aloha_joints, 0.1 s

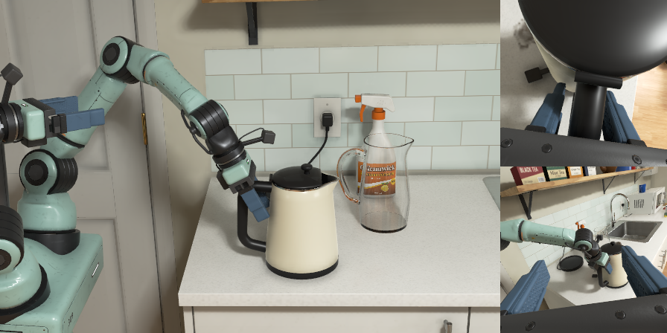R joints -18 -61 -11 132 34 43 119, 188 -179 1320, 75 65 -7, 66 -75 0, 94. L joints -14 30 22 95 123 -53 60, 488 9 1038, 45 0 -89, 0 -100 0, 47. Torso joints 340. Camera 580 -1472 1722, -7 93 -37, 100 6 -4
[-0.238, 0.521, 0.382, 1.655, 2.153, -0.919, 1.045, 0.50, -0.313, -1.059, -0.188, 2.311, 0.600, 0.746, 2.070, 1.00, 0.340]

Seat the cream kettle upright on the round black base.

[-0.235, 0.531, 0.376, 1.658, 2.141, -0.905, 1.053, 0.50, -0.313, -1.059, -0.188, 2.311, 0.600, 0.746, 2.070, 1.00, 0.340]
